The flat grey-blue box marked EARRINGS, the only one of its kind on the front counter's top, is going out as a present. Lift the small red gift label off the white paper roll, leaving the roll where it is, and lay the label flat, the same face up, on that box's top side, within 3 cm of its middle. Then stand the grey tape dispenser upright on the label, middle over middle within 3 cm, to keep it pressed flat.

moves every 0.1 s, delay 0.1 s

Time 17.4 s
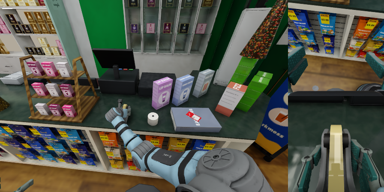C535 R468634393508562578600500490057e502609303 L375632289502558581600495502120e411616199

R545476485501506499500
R551482486501507499500
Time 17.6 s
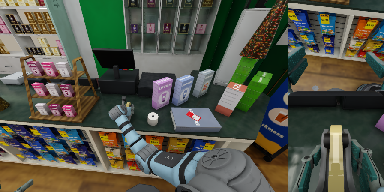C535 R476628390509562578599501488057e505612302 L375631290502558581600495502120e411616199

R552485488501508499500
R554487490501508499500
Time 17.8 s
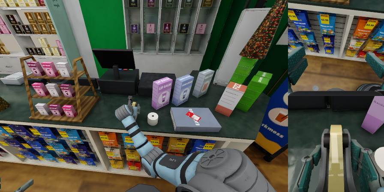C535 R486625387512562577599501484057e511617301 L375631290502558581600495502120e411616199

R555488493500509499500
R554491495500510499500
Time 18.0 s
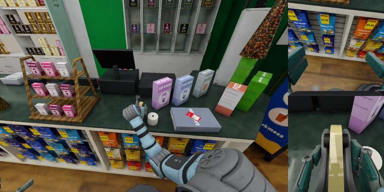C535 R498623384516562577598501479057e519619301 L375631290502558581600495502120e411616199

R555493497501511499500
R555496500501511499500
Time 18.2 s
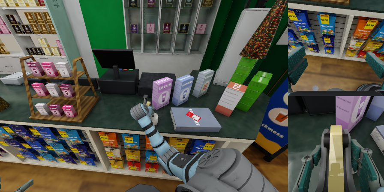C535 R510621383521562575596501472057e528620303 L375631290502558581600495502120e411616199

R556498502500511499500
R557499503500512499500
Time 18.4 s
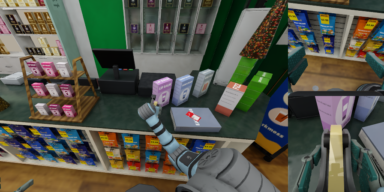C535 R522621384528562574593501464057e539619306 L375631290502558581600495502120e411616199

R555499504500512499500
R555499503500512499500
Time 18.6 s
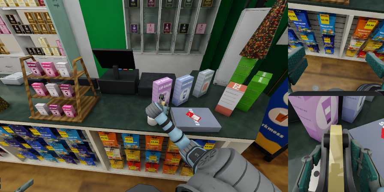C535 R534622384534562571590501456057e551616308 L375631290502558581600495502120e411616199

R554499501500513499500
R553498499500514499500
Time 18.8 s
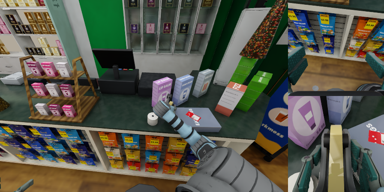C535 R546622385540562568586501449057e563610310 L374631290502558581600495502120e411616199

R555497498500515499500
R555496497500516499500
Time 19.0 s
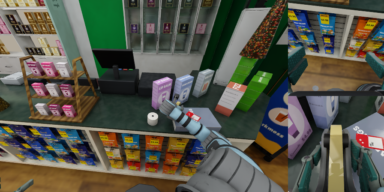C535 R558623385547562563580501440057e573604311 L374631290502558581600495502120e411616199

R553496496500517499500
R551496494500517499500
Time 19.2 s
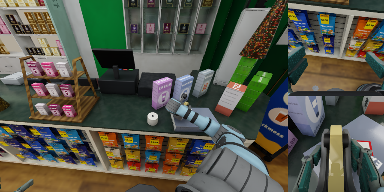C535 R570623385555562557572501430057e581595312 L374631290502558581600495502120e411616199

R543498494499515499500
R529506495499510500500
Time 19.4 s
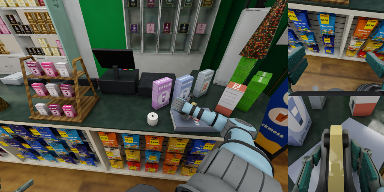C535 R581623384562561550563500422057e587586312 L374631290502558581600495502120e411616199

R513513496500505500500
R504513497
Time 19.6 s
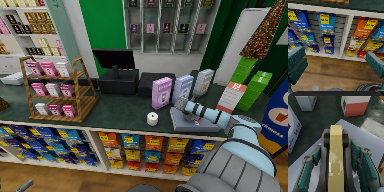C535 R586625383564562545558500418057e589582313 L374631290502558581600495502120e411616199

R499508498
R498503499
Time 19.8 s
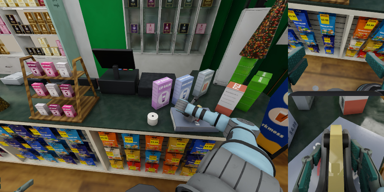C535 R587628383565562545557500418057e588585312 L374631290502558581600495502120e411616199

hold
hold
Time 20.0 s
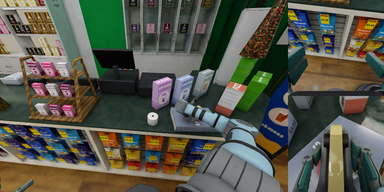C535 R587629383565562545557500418057e588586311 L374631290502558581600495502120e411616199

R499500499500500500516
hold
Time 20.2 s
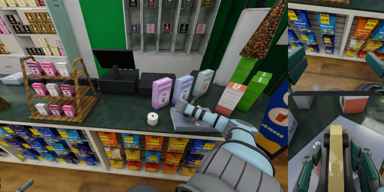C535 R587629383565562545557500418057e588586312 L374631290502558581600495502120e411616199

hold
hold
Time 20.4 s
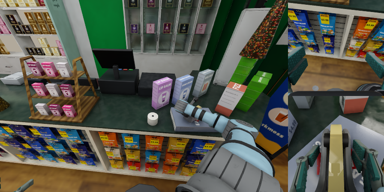C535 R587629383565562545557500418074e588587312 L375631290502558581600495502120e411616199

R499497499500500500516
R498492498
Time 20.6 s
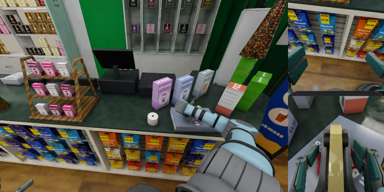C535 R587629383565562545557500418076e588587312 L375631290502558581600495502120e411616200

R495483497
R493473495
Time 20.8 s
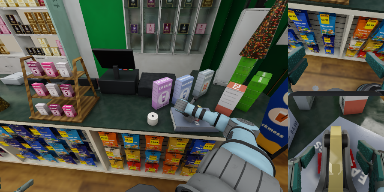C535 R586626383565562545557500418090e588585312 L375631290502558581600495502120e411616199

R489465495500499500500
R483460497500496500500
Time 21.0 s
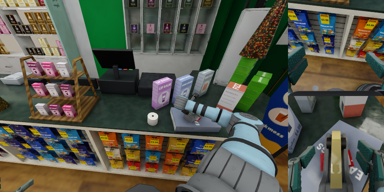C535 R584619382565561545557500418090e590579313 L375631290502558581600495502120e411616199

R479461500499493500500
R478466503499491501500
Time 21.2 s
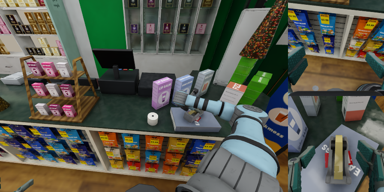C535 R580610381563561548561500421090e590572316 L375631290502558581600495502120e411616200

R482475505499492501500
R487484505499494501500
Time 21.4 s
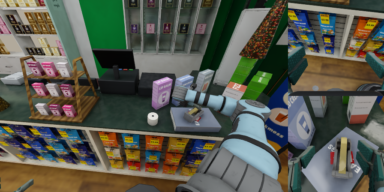C535 R575603382559562552566500425090e590567317 L375631290502558581600495502120e411616200

R492491503500496500500
R497496502
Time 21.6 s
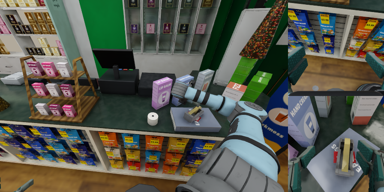C535 R573601383556563553569500427090e589570318 L375631290502558581600495502120e411616199

R499499501500499500500
hold
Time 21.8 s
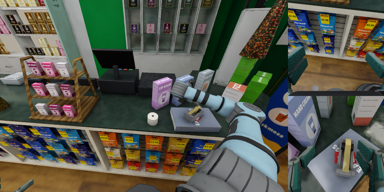C535 R572600383556563554569500428090e589571318 L375631290502558581600495502120e411616199

hold
hold
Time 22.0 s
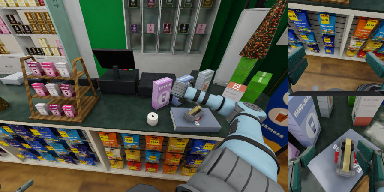C535 R572600383556563554570500428090e589570318 L375631290502558581600495502120e411616199

hold
hold
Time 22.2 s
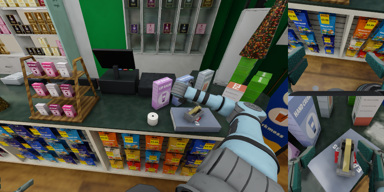C535 R572600383556563554570500428090e589570318 L375631290502558581600495502120e411616199

hold
hold
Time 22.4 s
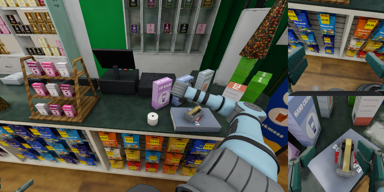C535 R572600383556563554570500428090e589570318 L375631290502558581600495502120e411616199

hold
hold
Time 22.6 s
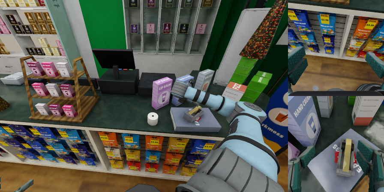C535 R572600383556563554570500428090e589570318 L375631290502558581600495502120e411616199

done
